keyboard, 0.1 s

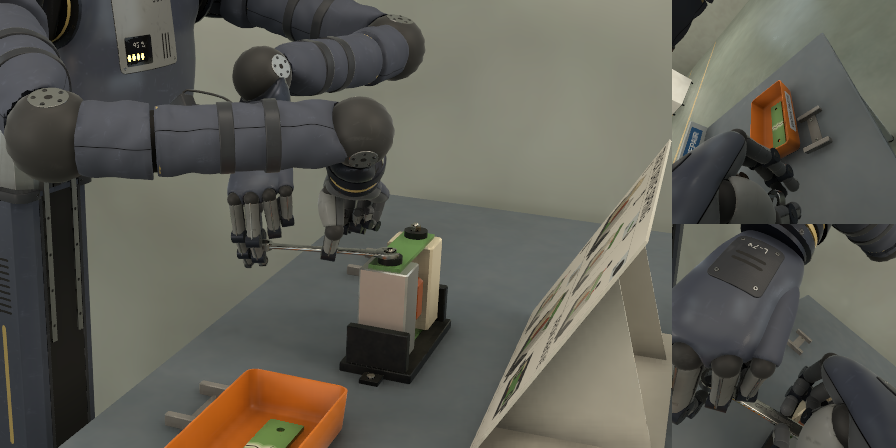R 7 446 1222, -11 99 10, 11 -9 99, 3, tips 18 32 106, 19 56 108, 7 45 64, -11 42 57, -22 41 52. L -82 449 1226, 14 99 -2, 10 0 99, 8, tips 14 -35 125, 23 -58 125, 7 -58 125, -10 -41 66, -22 -39 59. Base. Camera 585, 1 32 95, 100 -3 0

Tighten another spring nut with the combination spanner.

R> x3 L> d1 x2
